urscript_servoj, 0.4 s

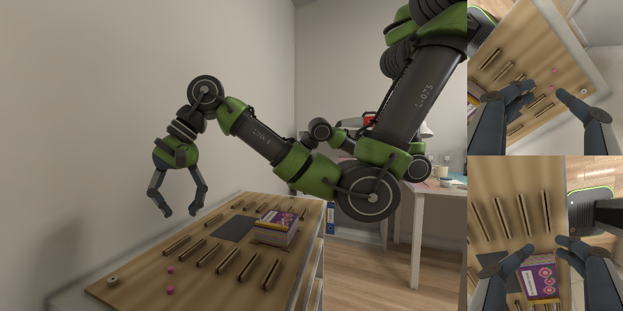R joints -28 -9 130 -19 -85 -154, 410 -86 130, 0 0 -100, -100 5 0, 32, tips 0 -25 146, 12 24 146, -12 24 147. L joints 18 18 111 -16 -92 -160, 551 407 200, -1 -1 -100, 72 69 -1, 32, tips 0 25 145, 12 -24 147, -12 -24 147. Torso joints 644. Base. Camera 241 731 357, 48 -87 -11, -88 -48 -3
servoj([-0.4918, -0.1566, 2.2681, -0.3388, -1.4921, -2.6823]) # right
rq_move(190) # right
set_thumb([0.000, -0.025, 0.146]) # right
set_index([0.012, 0.024, 0.146]) # right
set_middle([-0.012, 0.024, 0.147]) # right
servoj([0.3166, 0.3125, 1.9319, -0.2811, -1.6095, -2.7945]) # left
rq_move(190) # left
set_thumb([0.000, 0.025, 0.145]) # left
set_index([0.012, -0.024, 0.147]) # left
set_middle([-0.012, -0.024, 0.147]) # left
set_torso([0.644])
set_base([0.000, 0.000, 0.0000])

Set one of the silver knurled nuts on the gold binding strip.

rq_move(189) # right
set_thumb([0.000, -0.026, 0.145]) # right
set_middle([-0.012, 0.024, 0.146]) # right
servoj([0.3202, 0.4468, 1.5170, -0.2445, -1.3135, -2.7848]) # left
rq_move(191) # left
set_thumb([0.000, 0.025, 0.146]) # left
set_base([0.000, 0.000, 0.0001])
